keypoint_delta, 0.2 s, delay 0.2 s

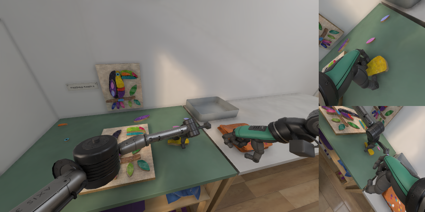R 283 339 257, 0 100 0, -61 0 79, 23, tips 17 21 107, 16 73 107, 6 43 74, -10 41 66, -21 39 59. L 111 484 439, -1 100 -1, 28 -1 -96, 31, tips 16 -15 108, 16 -79 108, 6 -44 74, -10 -40 66, -21 -39 60. Base. Camera 1288, 0 48 88, 100 1 0

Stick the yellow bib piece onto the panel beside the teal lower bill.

R500500500502500497497500504t500500500i500500500m500500499r500500500l500500500 L500502500499500505502500495t500495499i500505499m500500500r500500500l500500500 B500500500
